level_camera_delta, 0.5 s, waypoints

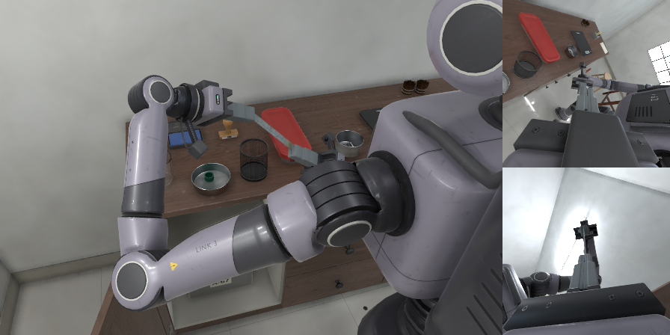R 98 539 639, -74 -62 -25, -65 60 46, 0. L -8 431 629, 76 47 45, 65 -61 -46, 0. Camera 1556, 0 68 74, 100 0 0

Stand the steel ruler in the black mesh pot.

R501503501500501499540 L500500502500501499501
